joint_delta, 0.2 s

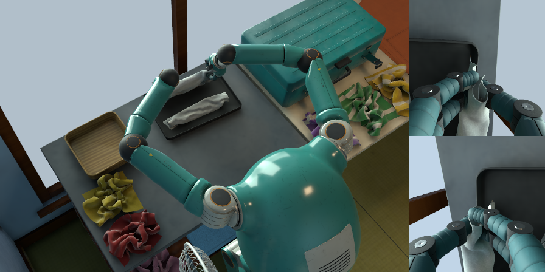R joints 112 52 -72 87 69 -79 -117, 669 -113 858, 43 0 -90, -90 2 -43, 0, tips 0 -9 146, 12 -2 146, -12 4 147. L joints 115 53 -75 85 -108 76 60, 681 120 861, 44 0 -90, 90 -2 44, 0, tips 0 6 147, 12 -6 148, -12 -5 148. Torso joints 350. Base. Camera -393 620 2466, 43 -29 -85, -53 -85 2

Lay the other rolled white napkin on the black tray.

R490498499503506499502500t500522488i500486492m500483491 L490500498506505503505500t500475486i500518491m500519491 B500500500
